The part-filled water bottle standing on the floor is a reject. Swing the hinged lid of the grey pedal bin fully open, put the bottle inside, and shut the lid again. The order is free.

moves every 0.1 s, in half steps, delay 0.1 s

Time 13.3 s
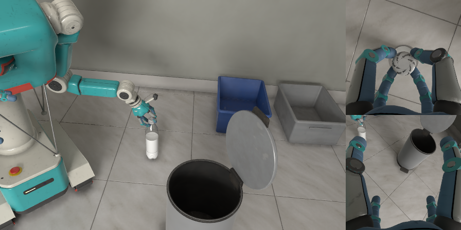C538 R399609388578553533521527406126t500427623i572500623m500572623r428500623e317635345 L482709510549587512576465445030t500523623i523500623m500479624r478500623e384654510

Lr523500487
hold
Li476500487r523500488
L500494500t500485493i479500489m500522488r519500490
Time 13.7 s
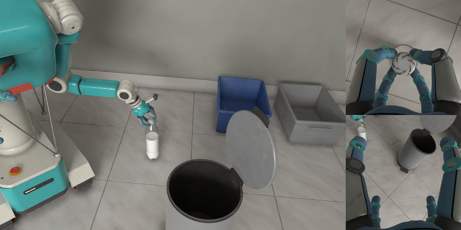C538 R399609388578553533521527406126t500427623i572500623m500572623r428500623e317634345 L482709510548587512576465445028t500522623i522500623m500480623r479500622e384654510

L500478500t500488495i483500492m500519491r516500493
L501458502t500487494i481500491m500520490r517500492e497496511
L501436502t500485493i479500489m500522488r520500490e498496515
L498422501t500483492i477500488m500524487r522500488e500498515
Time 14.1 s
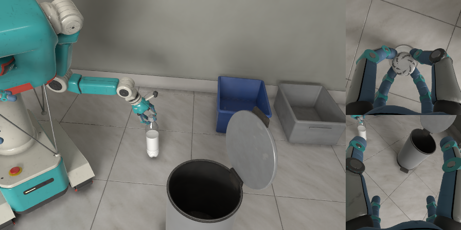C538 R399608388578553533521527406126t500427623i572500623m500572623r428500623e317634345 L482704511548587512576465445028t500522623i522500623m500480623r479500623e384654510

L498430501i476500488m500525486r523500488e503498510
L499450502e504498507
L501472502
hold
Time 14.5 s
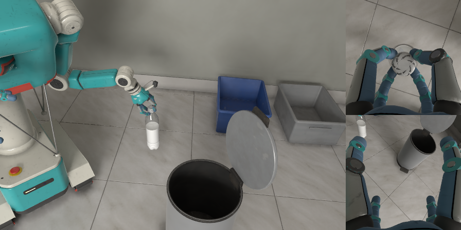C538 R399608388578553533521527406126t500427623i572500623m500572623r428500623e317634345 L482692511549587511576465445028t500522623i521500623m500480623r479500623e384654513

hold
hold
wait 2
L499496498
hold
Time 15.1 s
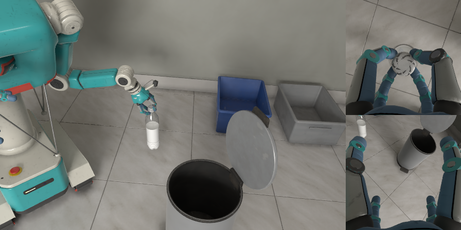C538 R399609388578553533521527406126t500427623i572500623m500572623r428500623e317634345 L482692511549587511576465445028t500522623i521500623m500480623r479500623e385654513

hold
hold
L506486484500502500500
L516474464500506500500
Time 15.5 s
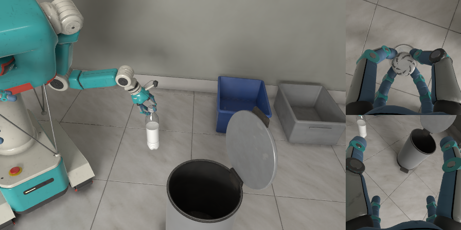C538 R399608388578553533521527406126t500427623i572500623m500572623r428500623e317634345 L482692510548587511576465445028t500522623i521500623m500480623r479500623e385654513

L528462439500510500500
L536454424500510500500e555524460
L541450414500512500500e564526441
L542448410500514500500
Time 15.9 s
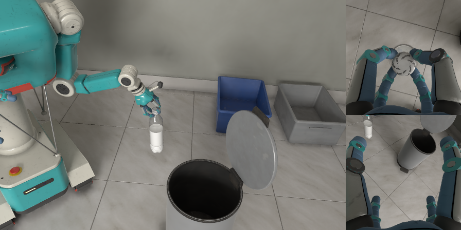C538 R399609388578553533521527406126t500427623i572500623m500572623r428500623e317635345 L489684496549587508572465440028t500522623i521500623m500480623r479500623e393657508

L540448413502514499500e570514433
L542446410500512500500e571510424
L542448410500512500500e570502427
L540448413500514500500e565494418
